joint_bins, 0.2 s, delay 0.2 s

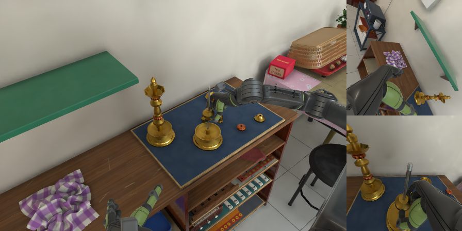R joints 54 42 -48 111 33 -87 96, 563 -179 148, 28 41 -87, 80 -60 -2, 25, tips 16 20 107, 16 74 108, 6 45 62, -10 42 56, -22 42 51. L joints -11 67 46 140 -106 70 -55, 407 302 332, 61 -76 -24, -64 -65 41, 96, tips 15 12 123, 21 -106 124, 4 -106 125, -13 -107 122, -28 -104 102. Torso joints 377. Base. Camera 110 454 841, 54 -52 -66, -73 -68 -6

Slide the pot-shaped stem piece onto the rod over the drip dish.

125 127 127 126 125 132 129 60 127 117 131 126 140 132 128 128 128 128 127 128 128 128 128 128 128 128 128 128 128 128 255 128 128 128 128 128 128 128 128 128 128 128 128 128 128 128 128 128 128 128
